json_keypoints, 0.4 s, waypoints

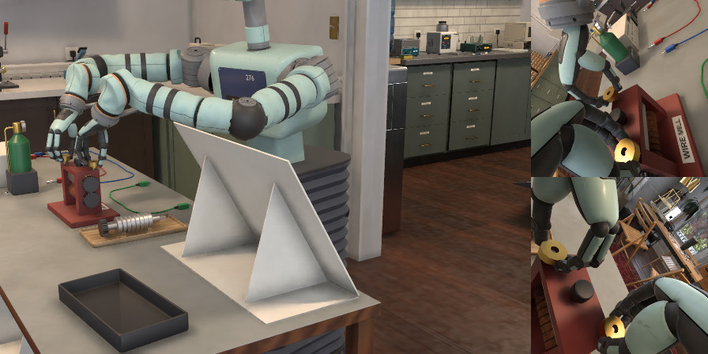R 576 -133 140, -1 -1 -100, 96 29 -1, 20, tips 14 23 104, 17 56 105, 3 56 105. L 559 -26 140, 0 1 -100, -35 94 1, 21, tips 13 -23 104, 18 -57 105, 4 -56 105. Base. Camera 1356 1342 496, -68 -68 -25, -71 71 0
{"right": {"points": [577.0, -131.5, 259.9, 556.3, -138.6, 140.2, 594.8, -126.8, 139.6], "thumb": [13.9, 23.1, 104.2], "index": [17.4, 56.4, 105.1], "middle": [3.2, 55.6, 104.6]}, "left": {"points": [558.5, -28.0, 260.2, 551.8, -7.3, 140.5, 565.9, -45.2, 139.9], "thumb": [12.7, -23.2, 103.9], "index": [18.2, -56.6, 105.1], "middle": [3.5, -55.9, 104.6]}, "base": [0.0, 0.0, 0.000]}

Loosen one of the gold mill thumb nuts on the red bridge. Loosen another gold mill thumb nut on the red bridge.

{"right": {"points": [576.9, -132.1, 260.3, 571.5, -144.7, 140.4, 581.1, -121.4, 140.1], "thumb": [14.8, 44.1, 96.5], "index": [17.4, 40.3, 100.1], "middle": [3.4, 47.6, 101.7]}, "left": {"points": [560.5, -28.5, 260.8, 547.3, -24.3, 141.0, 571.4, -32.7, 140.7], "thumb": [14.7, -43.8, 96.9], "index": [17.3, -41.6, 100.1], "middle": [3.5, -50.0, 102.6]}, "base": [0.1, -0.4, 0.001]}
